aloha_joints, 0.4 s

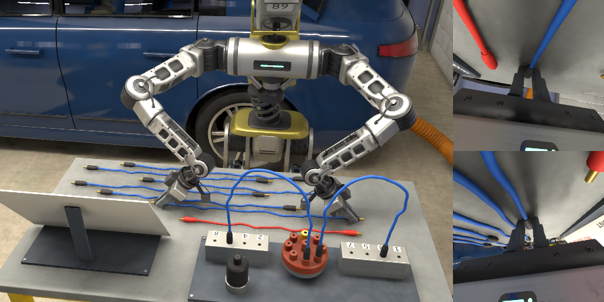R joints 87 37 -126 102 64 -94 -17, 397 -323 16, 0 -67 -74, 100 0 0, 15. L joints 86 30 -123 99 68 -96 -14, 400 273 17, 0 66 -75, -100 1 0, 15. Torso joints 466. Base. Camera 1454 17 970, -81 -10 -57, -12 99 0
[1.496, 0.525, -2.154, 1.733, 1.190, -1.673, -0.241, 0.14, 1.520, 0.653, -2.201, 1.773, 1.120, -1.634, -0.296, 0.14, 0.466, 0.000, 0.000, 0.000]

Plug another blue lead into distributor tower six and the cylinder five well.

[1.567, 0.591, -2.122, 1.799, 1.257, -1.691, -0.239, 0.00, 1.580, 0.691, -2.148, 1.835, 1.195, -1.674, -0.286, 0.00, 0.464, 0.000, 0.000, 0.000]
